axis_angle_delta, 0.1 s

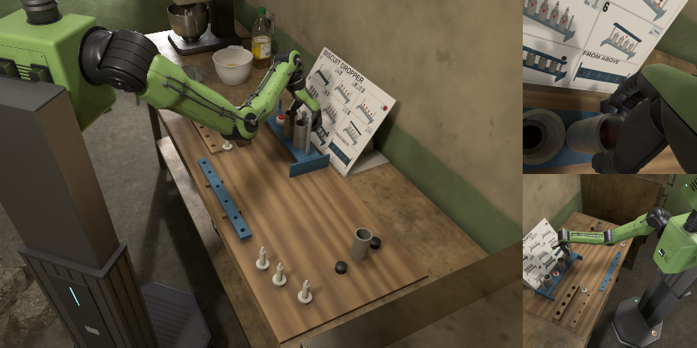R 518 -451 155, -20 19 -96, 17 -96 -23, 45, tips 13 18 124, 24 79 125, 6 77 125, -10 41 63. Base. Camera -622 -697 969, 71 24 -66, 32 -95 0

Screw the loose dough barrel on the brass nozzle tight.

position: 0.0 0.0 0.0; rotation: -0.07 0.21 0.98 16.3; gripper: 5.1; thumb: 0.1 -0.2 0.0; index: 0.0 0.3 0.0; middle: 0.0 0.3 0.0; ring: 0.0 0.0 0.0
base: 0.0 0.0 0.0
